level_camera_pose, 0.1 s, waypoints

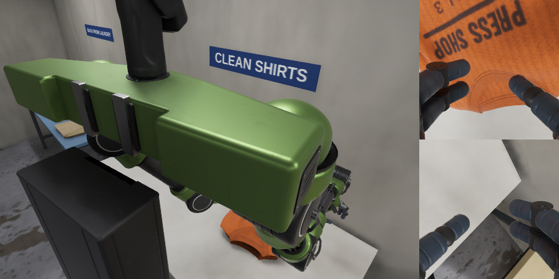R 512 793 736, 51 85 12, 83 -52 19, 36, tips 0 -27 146, 12 26 146, -12 26 147. L 265 833 802, -16 95 27, 45 31 -83, 36, tips 0 27 146, 12 -26 147, -12 -26 147. Base. Camera 1017, 0 50 87, 100 1 0
R628698434551585512583448519036t500500500i500500500m500500500 L566708450484595527545531417036t500500500i500500500m500500500 B500500500

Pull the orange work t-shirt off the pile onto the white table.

R628701429551585510584448516036t500500499 L566713443485597519558524422035
